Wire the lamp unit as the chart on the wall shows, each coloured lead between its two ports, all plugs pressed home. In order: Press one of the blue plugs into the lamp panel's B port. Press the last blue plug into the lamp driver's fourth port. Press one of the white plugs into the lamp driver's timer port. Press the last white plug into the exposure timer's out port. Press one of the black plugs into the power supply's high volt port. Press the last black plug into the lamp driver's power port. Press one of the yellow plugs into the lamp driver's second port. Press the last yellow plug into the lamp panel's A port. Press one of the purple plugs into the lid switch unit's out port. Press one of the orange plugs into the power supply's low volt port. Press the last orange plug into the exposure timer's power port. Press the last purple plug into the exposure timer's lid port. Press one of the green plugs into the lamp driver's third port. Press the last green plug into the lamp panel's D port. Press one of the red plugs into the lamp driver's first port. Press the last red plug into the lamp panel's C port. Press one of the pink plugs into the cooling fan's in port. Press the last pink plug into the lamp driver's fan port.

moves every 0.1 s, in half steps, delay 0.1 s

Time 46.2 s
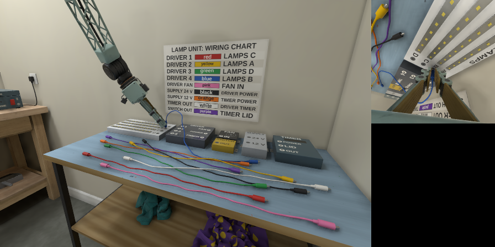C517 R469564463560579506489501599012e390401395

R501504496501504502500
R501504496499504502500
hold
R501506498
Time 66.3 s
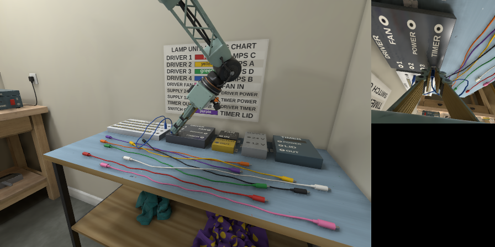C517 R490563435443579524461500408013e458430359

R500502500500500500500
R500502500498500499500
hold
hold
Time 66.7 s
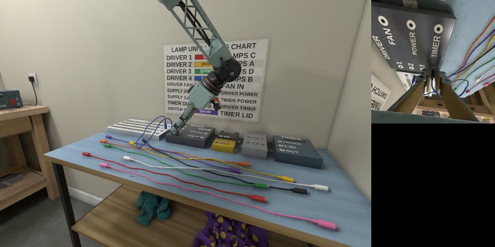C517 R490563435443579523461500408012e458430359

R500502500
hold
R500502500501500498511
R500502500499500498500
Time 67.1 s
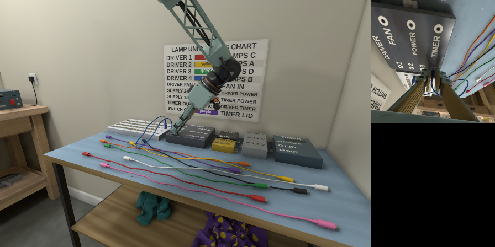C517 R490563435443579524461500408012e458430359

hold
hold
R500500500
R509488496
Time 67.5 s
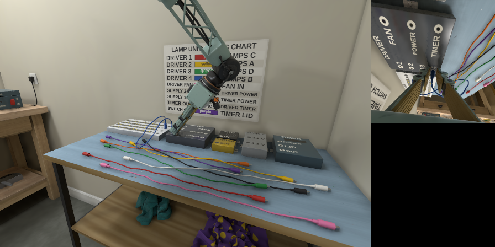C517 R490563435444580523461499408023e458429359

R519470491
R532442484498504501500
R537418480492512506500
R526396476480528513500
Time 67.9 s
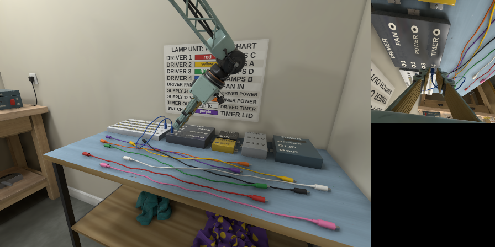C517 R496552432444579523458497409024e458426356

R505386474469544520500
R488400471460556524500
R479428465454562528500
R476458462449566531500
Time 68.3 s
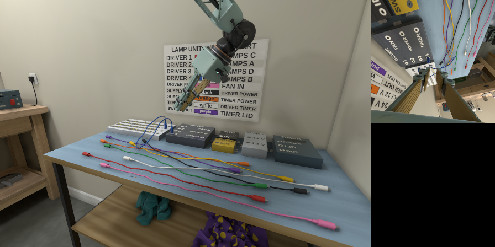C517 R495532426442577525430468437024e455414349

R473478457446568534500
R470494454444568534500
R469508449442568535500
R468510447442566535500
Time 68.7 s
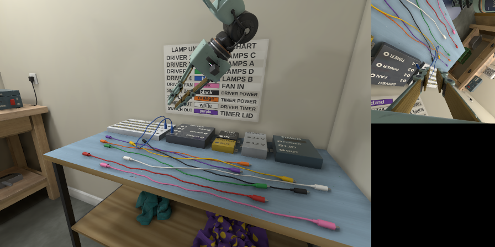C517 R489529417437573526423436496024e454408343

R468514445442566535500
R466514444440564535500
R464516444438562534500
R467520442436562533500
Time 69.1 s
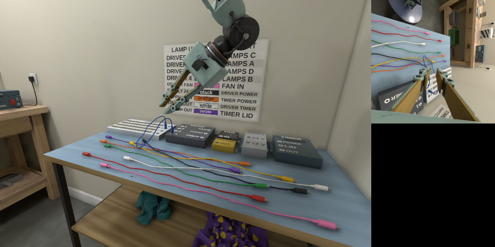C517 R482532405433569528453432556024e455404337

R465534442436562535500
R464550439434562535500
R462576439436558535500
R461596441439554532500
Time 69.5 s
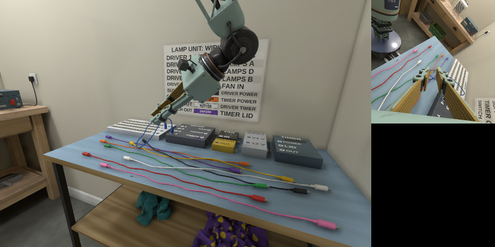C517 R474542393429564529504462592024e458405332

R469606449448544529500
R476600460458532521500
R483580472469522512500
R487558482479514506500
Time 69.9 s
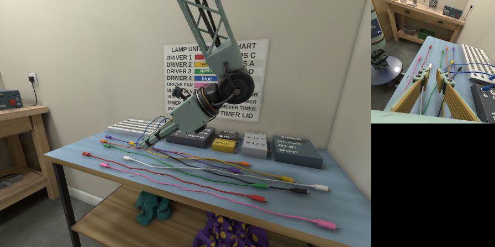C517 R469563384426560529533495594024e466417331

R493530488489508503500
hold
R500500500
hold
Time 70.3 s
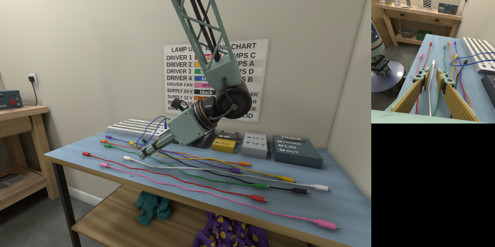C517 R468566383426560529537500593024e468419331

R500500500499498498500
R493500502
R481502509
R463506514
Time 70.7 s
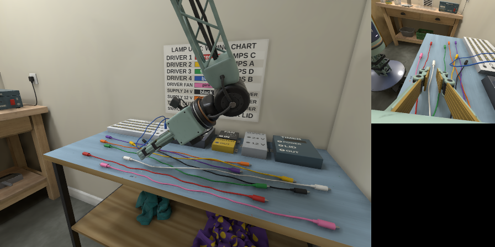C517 R466567383426561529536500593024e467418332

R446508520
R441512524
R443516523
R458520517
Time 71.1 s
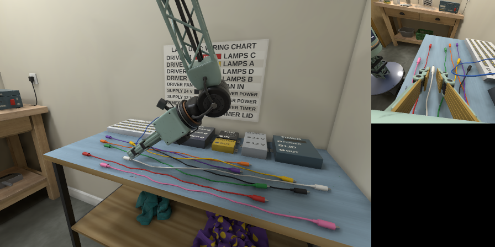C517 R454569388426561528536500593024e463416337

R474520511
R489516503
R496508501
hold
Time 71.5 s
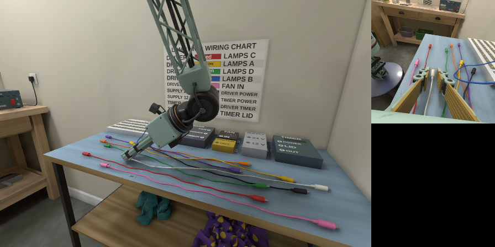C517 R451572389426561528536500593024e463417339

hold
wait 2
R500504500
R500506500
R500506500
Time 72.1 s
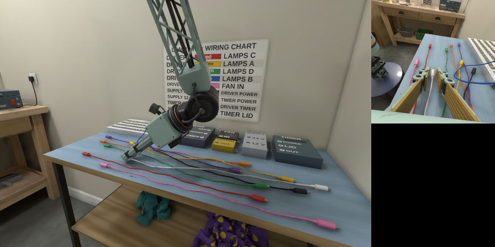C517 R451573389426561528536500593024e463418339

R500500500
hold
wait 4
R500498500499500502500
R500498500501500502490
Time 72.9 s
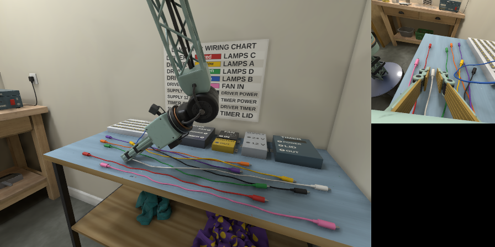C517 R451573389426561528536500593024e463418339

R500498500501500502477
hold
hold
hold
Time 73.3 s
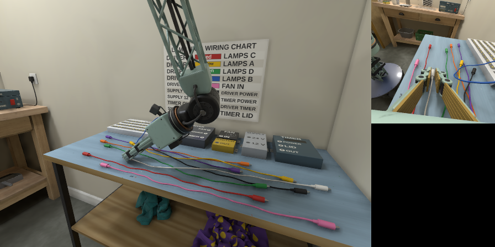C517 R451573389425560529536500593013e463418339

hold
hold
hold
R502480501499500498500
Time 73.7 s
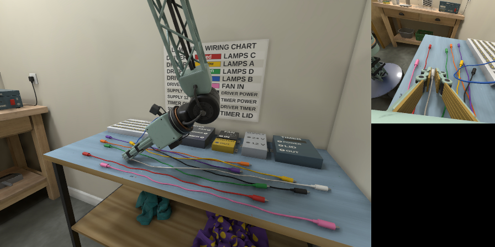C517 R451573389425560529536500593012e463418339

R504458501
R509428505495500488500
R518410511492500483500
R523394513488498476500
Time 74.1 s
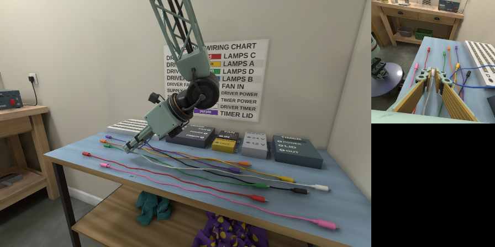C517 R453559390430566528537500593012e455405337

R528394519488498471500
R539396524485498464500
R557400533481498457500
R577414543477498450500
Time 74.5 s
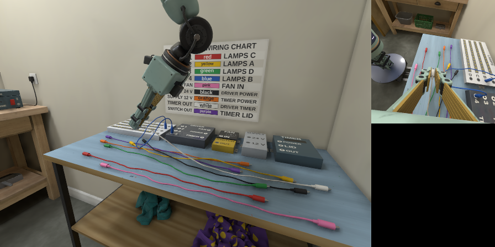C517 R461537395448583520536500593012e435382335

R594436555476500445500
R607460562476500441500
R614478565476500439500
R614488567477500437500
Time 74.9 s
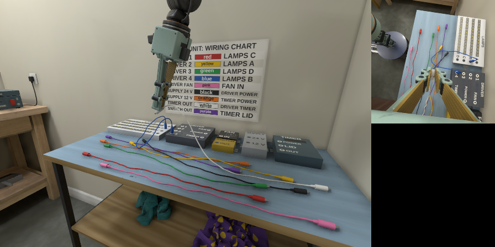C517 R482527406482598504537503593012e422376343

R614494567479500436500
R602506563479500438500
R590524555480500440500
R579540550481498442500
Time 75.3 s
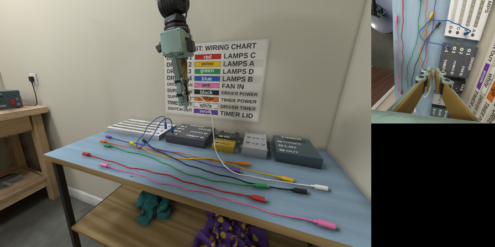C517 R503528419520597489538503592012e417382357

R561570541483498445500
R542598533484498449500
R526610524487498459500
R514602517491498468500
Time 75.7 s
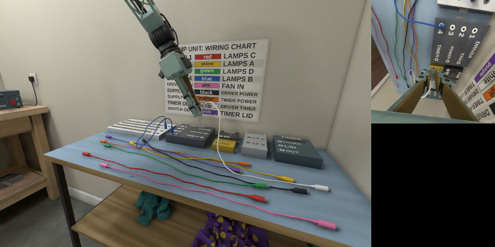C517 R514545426548585478539502592012e417396374

R506578508
R501556502498498491500
R499530498
hold
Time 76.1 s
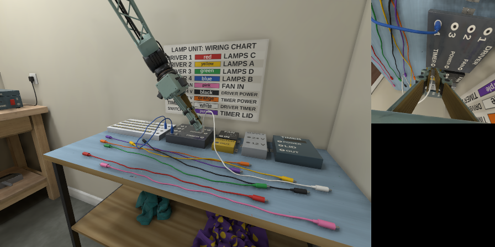C517 R514557427556580476538500592012e418405381

hold
hold
hold
hold
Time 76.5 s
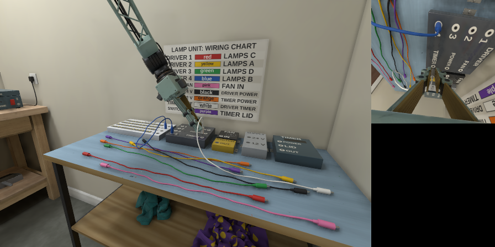C517 R514557427555580477538500592012e418405381

R500502500
R501506498
R501510498
R501512498
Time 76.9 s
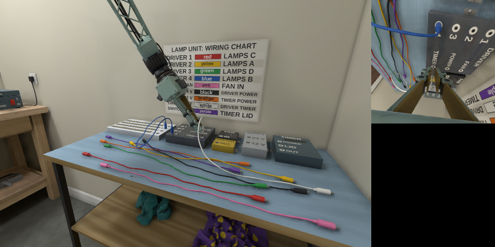C517 R514558426555580477538500592012e418405381

R500512500
R500512500
R500512500
R500514500
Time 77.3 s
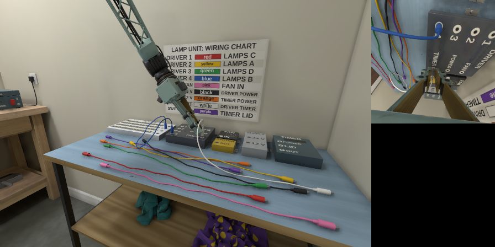C517 R514560426556580476538500592012e419407382

R500518500
R500520500
R500522500
R500524500
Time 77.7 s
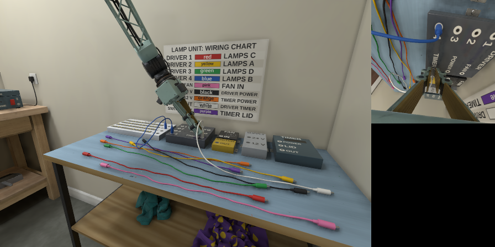C517 R514562426556579476539500592013e419408383

R500520500
R501524498
R501524498
hold
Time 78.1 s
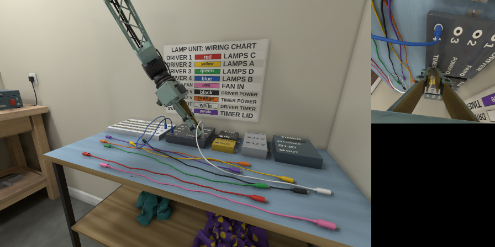C517 R514563426557579476538500592013e419408383

R502502501500500500500
R502502501499500502500
hold
hold
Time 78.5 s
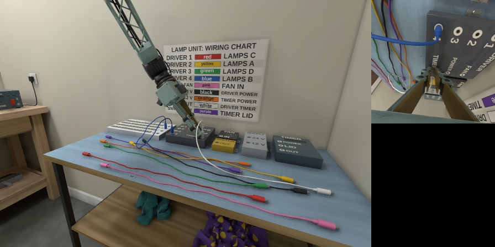C517 R514563426555580476539501592012e419409383

R500502500
hold
R500502500501500502511
R501502498
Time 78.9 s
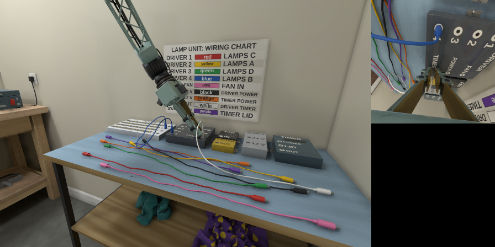C517 R514563426556580476539501592012e419408383

hold
hold
R498500499
R488486505
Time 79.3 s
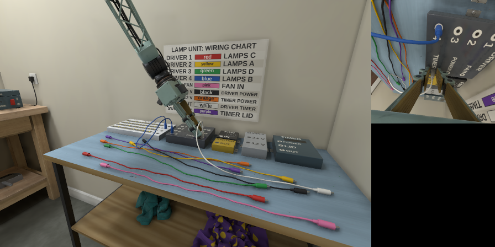C517 R514563426556580477538500592024e419408383

R477466508
R467436513496494501500
R468414511489486503500
R482396503477470508500
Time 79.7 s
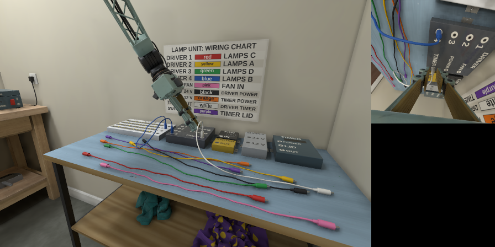C517 R508551429557579477533503594024e412400380

R505390489466456511500
R532406470455444512500
R546430455450440513500
R564460439446438513500
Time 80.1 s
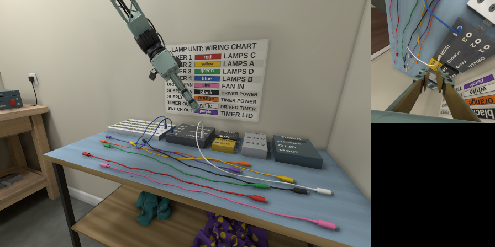C517 R513532423559577477495532595024e409389372

R573478428444434515500
R582498418442432514500
R587508409440432514500
R588512407438432513500
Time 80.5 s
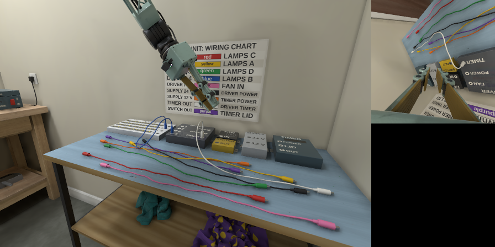C517 R529530407562574475450562560024e418387363

R586516404438432513500
R584516404438434513500
R587514402436434513500
R584518404435436514500
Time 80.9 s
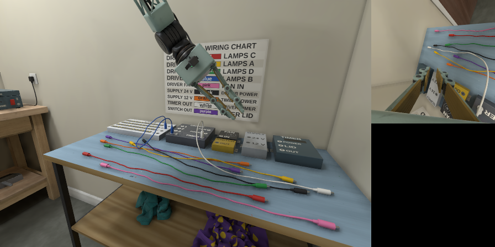C517 R547533387566570474427568498024e429389354

R584520404435436514500
R579534406435438514500
R573552413435440514500
R564576423438444513500
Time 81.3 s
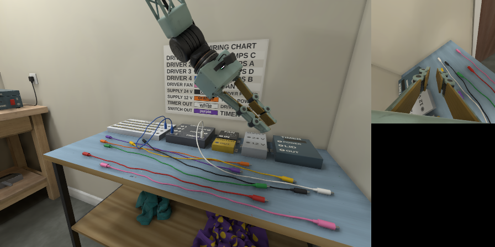C517 R564540367570567473435543438024e441395346

R554594435443450510500
R540602449452458509500
R529600465460466507500
R517580476471474506500
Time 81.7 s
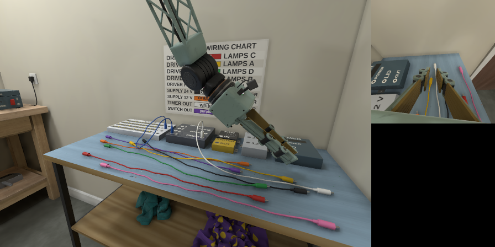C517 R573559356573563472457510410024e454409345

R510558486480482503500
R504532493489490501500
R503516497
hold
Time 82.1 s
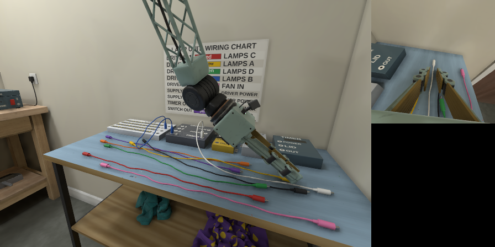C517 R575568354574561472464500407024e458416346

hold
hold
R512502495
R526502491499500498500
R544504484
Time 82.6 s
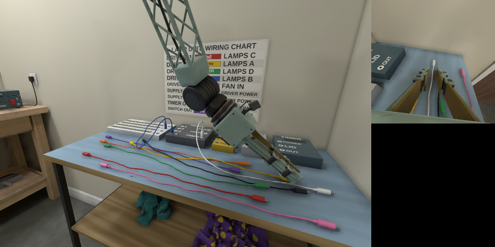C517 R576568353574561472464500407024e459417345

R554504480
R556510479
R549516481
R534520489
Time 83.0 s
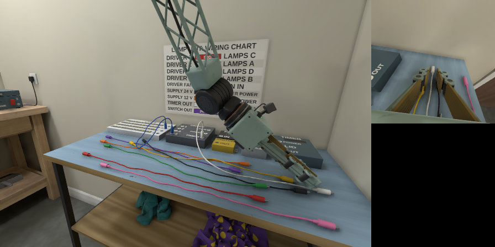C517 R587569349574561471464500407024e465423341

R519520493
R507512498
hold
hold
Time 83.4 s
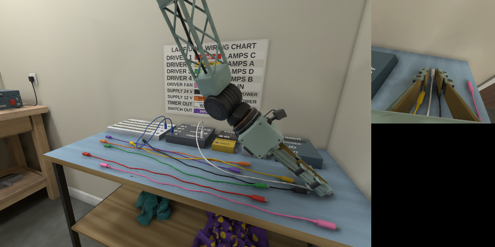C517 R591573348574561471464500407024e467426341

R498500499500498500477
R500500500
hold
hold
